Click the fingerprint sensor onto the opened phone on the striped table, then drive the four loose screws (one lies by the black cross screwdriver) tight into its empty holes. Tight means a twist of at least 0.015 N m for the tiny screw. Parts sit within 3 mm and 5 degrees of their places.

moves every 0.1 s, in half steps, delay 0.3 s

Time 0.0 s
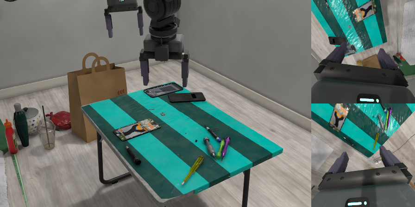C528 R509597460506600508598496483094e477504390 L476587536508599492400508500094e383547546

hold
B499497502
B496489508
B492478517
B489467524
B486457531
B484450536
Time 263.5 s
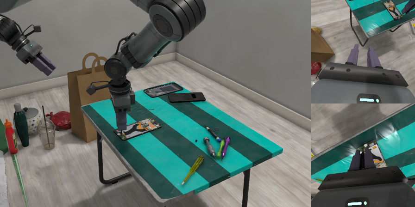C528 R474651490500600501474499597020e513543433 L403628553569572495493500400029e282559544

R500510500500436500500
R499510498500408500500e537482547
R499510498499394498500e538482555
R499510498500390500500
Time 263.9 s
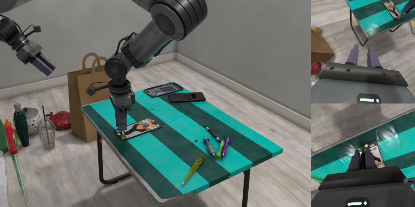C528 R474651490500600500463500593018e515543435 L403628553569572495493500400029e282559544

R499510498500388500500
R499510498500386500500
R499510496500386500500
R499510498500388500500
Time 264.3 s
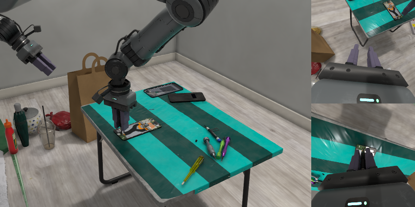C528 R474651490500600500409500542018e523538446 L403628553569572495493500400029e282559544

R499510498500388500500
R499510498499388498500
R499510498499388498500
R499510498498388501500
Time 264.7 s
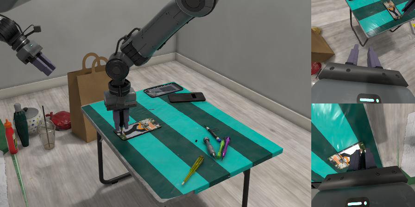C528 R474651490500600500409500458018e527535454 L403628553569572495493500400029e282559544

R499510498498388501500
R499510498500388500500
R499510496500388500500
R499510496500388500500
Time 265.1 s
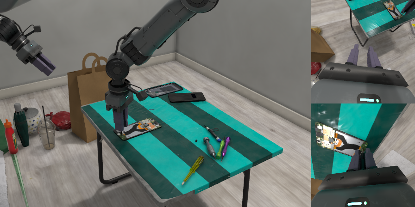C528 R474651490500600500472500404018e529534458 L403628553569572495493500400029e282559544

R499510498500388500500
R499510498500386500500
R499510498500386500500
R499510498500388500500
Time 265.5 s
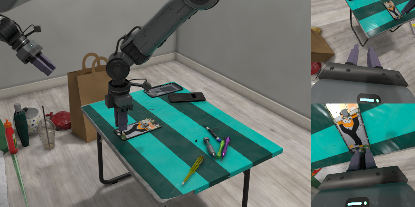C528 R474651490500600500553500415018e529533461 L403628553569572495493500400029e282559544

R499510498500388500500
R499510498500388500500
R499510498500388500500
R501510498500388500500
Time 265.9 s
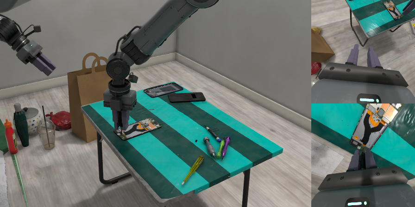C528 R474651490500600500599500485018e530532463 L403628553569572495493500400029e282559544

R500510500500400500500
R500510500500424500500
R499510498500452500500
R499510498500478500500
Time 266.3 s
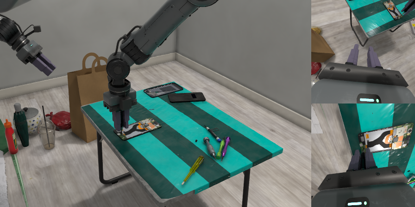C528 R474651490500600500576500565018e530532465 L403628553569572495493500400029e282559544

hold
hold
hold
hold
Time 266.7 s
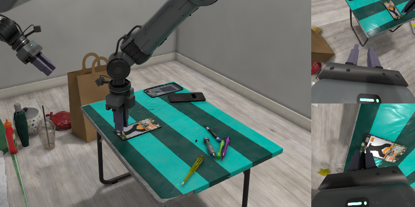C528 R474651490500600500545500589018e531532465 L403628553569572495493500400029e282559544

R499510498499500498482
hold
hold
hold
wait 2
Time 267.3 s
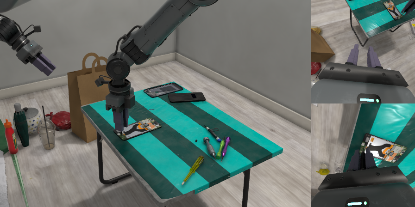C528 R474651490500600500545500589018e531532465 L403628553569572495493500400029e282559544

hold
hold
R499510498500514500500
R499510498500536500500
R498510499500564500500
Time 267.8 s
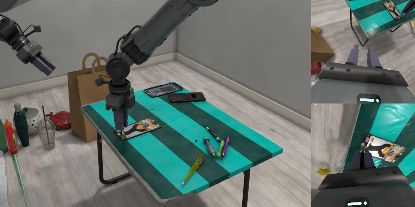C528 R474651490500600500545500589014e531532465 L403628553569572495493500400029e282559544

R498510499498590501500
R499510498498606501500
R499510498500612500500e495510483
R499510498500614500500
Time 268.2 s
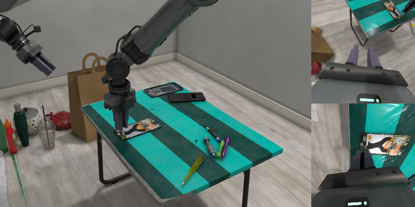C528 R474651490500600500574500568014e530532465 L403628553569572495493500400029e282559544

R499510498500614500500
R500510500500612500500
R500510500499612498500
R500510500499614498500
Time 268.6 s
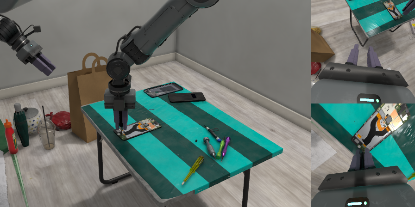C528 R474651490500600500599501490014e530532463 L403628553569572495493500400029e282559544

R502510499500614500500
R502510499500614500500
R501510498500612500500
R501510498499612498500
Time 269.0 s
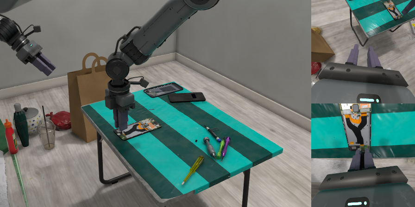C528 R474651490500600500558500418014e530533461 L402628553569572495493500400029e282559544

R501510498498614499500
R501510498498614501500e487516472
R501510498500612500500e487514472
R501510498500612500500e488512474
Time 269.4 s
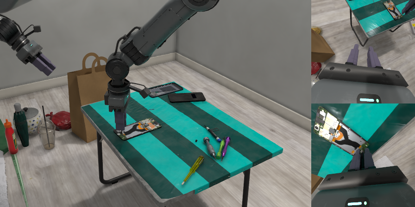C528 R473651490500600500476500403014e529533459 L402628553569572495493500400029e282559544

R501510496500612500500
R501510496498612501500
R501510496498614501500
R501510496498614501500
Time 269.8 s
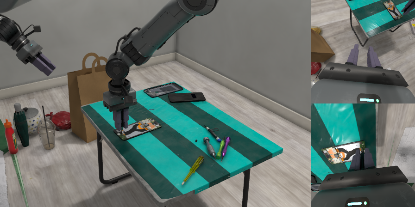C528 R474651490500600501411500454014e527535455 L402628553569572495493500400029e282559544

R499510496500612500500
R499510496500612500500
R499510496498614501500
R499510496498602501500
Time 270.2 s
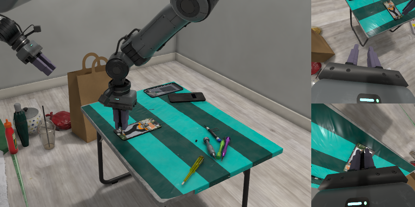C528 R474651490500600500407500537014e524537448 L403628553569572495493500400029e282559544

R499510496500578500500
R499510496500548500510
R499510496500522500504
hold
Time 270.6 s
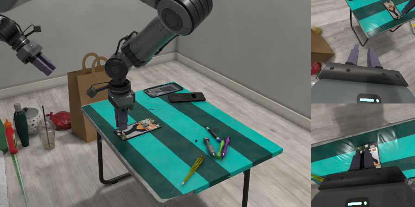C528 R474651490500600500460500592014e517542438 L403628553569572495493500400029e282559544

hold
R499510498498500501500
hold
R499510498
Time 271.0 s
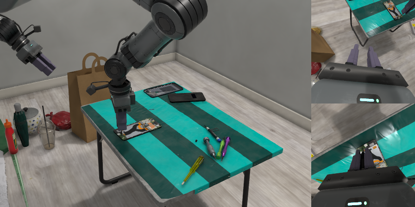C528 R474651490500600501474499597020e514543434 L403628553569572495493500400029e282559544

hold
R499510496500488500500
R499510496500464500500
R499510498500436500500
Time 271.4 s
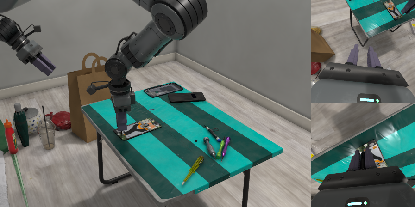C528 R474651490500600500474500597018e514543434 L403628553569572495493500400029e282559544

R500510500500410500500
R500510500499394498500
R499510498499388498500
R498510499498388501500
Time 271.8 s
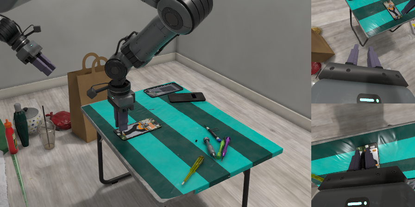C528 R474651490500600501442499581018e517541438 L403628553569572495493500400029e282559544

R499510498498388501500
R499510498500388500500
R499510496500386500500
R499510496500388500500
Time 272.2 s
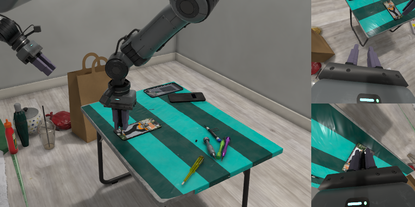C528 R474651490500600500401500511018e524537448 L403628553569572495493500400029e282559544

R499510498500388500500
R499510498500388500500
R499510498500388500500
R499510498500388500500
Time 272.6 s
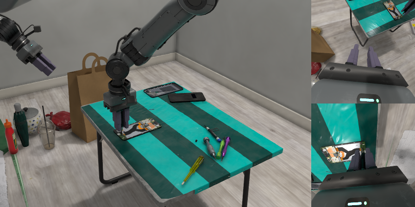C528 R474651490500600500427500432018e527535455 L403628553569572495493500400029e282559544

R499510498499388498500
R499510498499388498500
R499510498500388500500
R499510498500388500500
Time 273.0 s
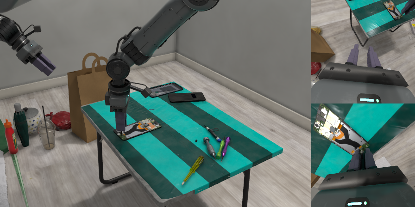C528 R474651490500600500503500400018e529533459 L403628553569572495493500400029e282559544

R499510498500386500500
R499510498500388500500
R499510498499388498500
R499510496499386498500
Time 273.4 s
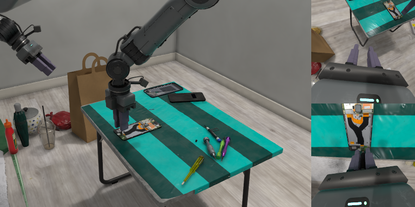C528 R474651490500600501577500437018e530533462 L403628553569572495493500400029e282559544

R499510496500388500500
R501510498500388500500
R502510499500388500500
R500510500500400500500
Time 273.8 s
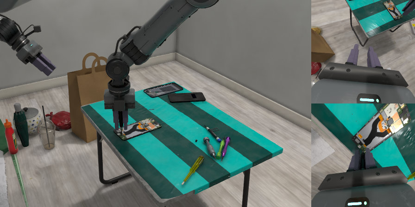C528 R474651490500600500599500517018e530532464 L403628553569572495493500400029e282559544

R499510498499422498500
R499510498499450498500
R498510499498478501500
hold
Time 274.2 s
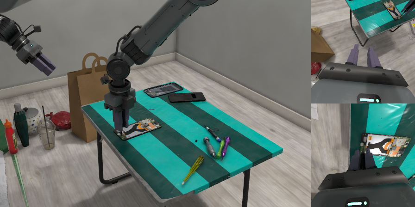C528 R474651490500600501558500581018e531532465 L403628553569572495493500400029e282559544

hold
hold
R499510498
hold
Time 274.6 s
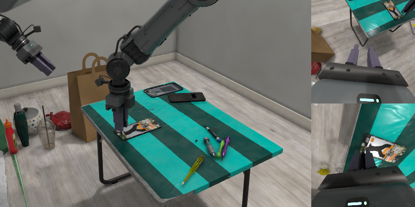C528 R474651490500600500545500589018e531532465 L403628553569572495493500400029e282559544

hold
R499510498500500500483
hold
hold
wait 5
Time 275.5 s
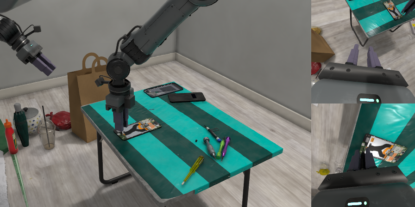C528 R474651490500600500545500589014e531532465 L403628553569572495493500400029e282559544

R499510498500514500500
R499510498500536500500
R499510498500564500500
R499510498500592500500
R499510498498606501500
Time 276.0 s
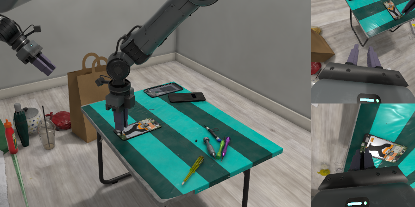C528 R474651490500600500548500587013e531532465 L403628553569572495493500400029e282559544

R499510498498612501500
R499510498499614498500e493514483
R499510498499612498500e492514481
R501510498500612500500
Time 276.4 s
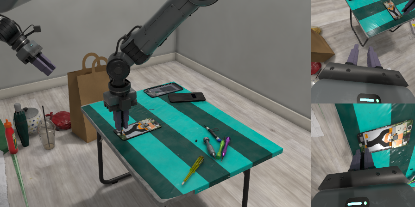C528 R474651490499600500591500542013e531532465 L403628553569572495493500400029e282559544

R501510498500614500500
R502510499498612501500
R501510498498612501500
R501510498499614498500
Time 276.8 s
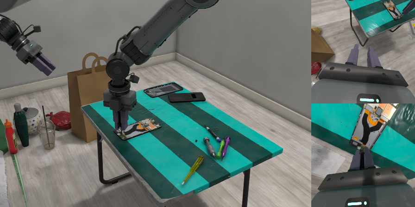C528 R474651490500600501591500459013e530532462 L402628553569572495493500400029e282559544

R501510498499614498500
R501510498498612499500
R501510498498612501500
R501510498500612500500e490512474
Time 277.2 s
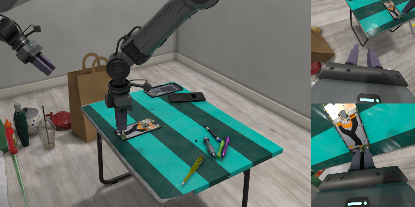C528 R474651490500600500529501404013e529533461 L402628553569572495493500400029e282559544

R501510498499614498500e489516470
R501510498499614498500
R501510498500612500500
R501510498498612501500
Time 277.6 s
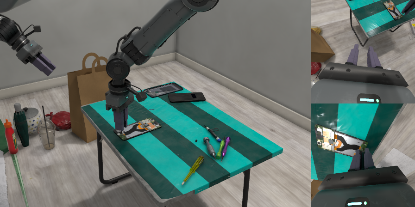C528 R474651490500600500447500415013e528534458 L403628553569572495493500400029e282559544

R501510498498614501500
R499510496500614500500
R499510496500612500500
R499510498500612500500
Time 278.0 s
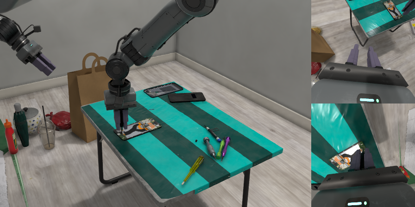C528 R474651490500600500401500484013e526536453 L403628553569572495493500400029e282559544

R499510498500614500500
R499510498500600500500
R499510498500578500500
R499510498500550500510
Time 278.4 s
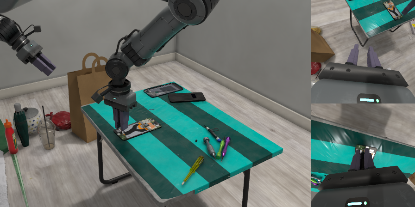C528 R474651490500600500423500564013e522539445 L403628553569572495493500400029e282559544

R499510498500522500505
hold
hold
hold
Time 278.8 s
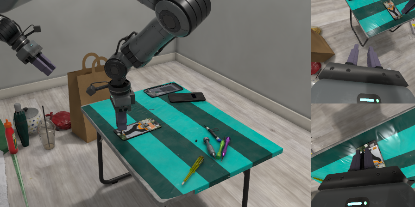C528 R474651490500600500472500596013e516542436 L403628553569572495493500400029e282559544

hold
R499510498498488501500
R499510498498464501500
R499510498500436500500
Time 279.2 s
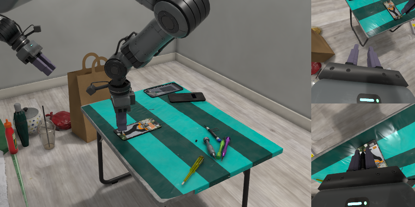C528 R474651490500600501474500597018e516542435 L403628553569572495493500400029e282559544

R499510498500410500500
R499510498500394500500
R499510498500388500500
R499510498500386500500
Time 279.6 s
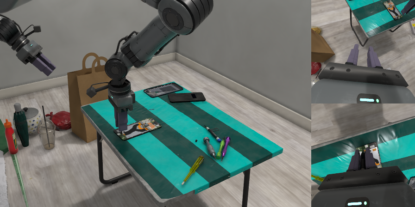C528 R474651490500600500450500586018e519541439 L403628553569572495493500400029e282559544

R499510498500388500500
R499510498500388500500
R499510498500388500500
R499510498500388500500
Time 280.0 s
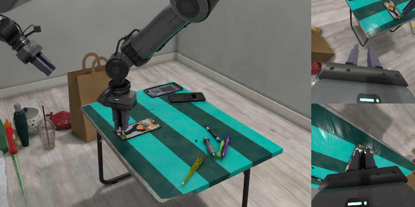C528 R474651490500600500402500521018e525537449 L403628553569572495493500400029e282559544

R499510498499386498500
R499510498499386498500
R499510496500388500500
R499510498500388500500
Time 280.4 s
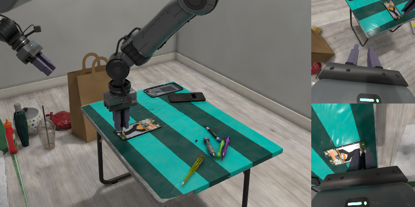C528 R474651490500600501420500440018e528534456 L403628553569572495493500400029e282559544

R499510498500388500500
R499510498500388500500
R499510498499388498500
R499510498499388498500
